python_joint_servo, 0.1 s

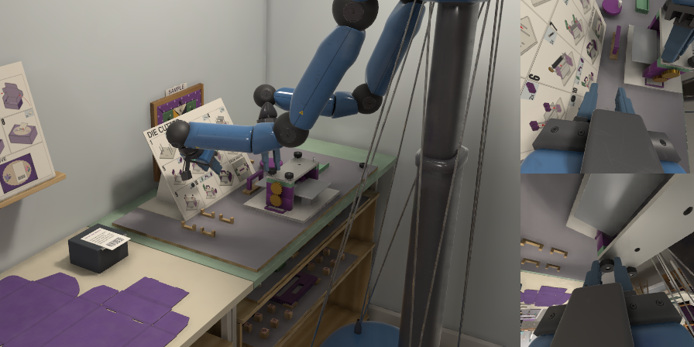R joints -33 13 85 24 -102 82, 384 84 153, -29 28 -91, -71 -71 0, 25. L joints 19 19 71 43 -103 -104, 523 210 164, 0 -71 -71, -100 0 0, 34. Torso joints 831. Base. Camera -625 1845 1001, 47 -79 -39, -86 -52 1
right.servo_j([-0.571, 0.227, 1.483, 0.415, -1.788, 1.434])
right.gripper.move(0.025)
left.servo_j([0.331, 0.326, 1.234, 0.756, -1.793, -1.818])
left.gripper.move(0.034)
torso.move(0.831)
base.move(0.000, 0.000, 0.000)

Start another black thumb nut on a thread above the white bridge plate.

right.servo_j([-0.571, 0.228, 1.481, 0.415, -1.787, 1.434])
right.gripper.move(0.040)
left.servo_j([0.331, 0.327, 1.232, 0.756, -1.793, -1.818])
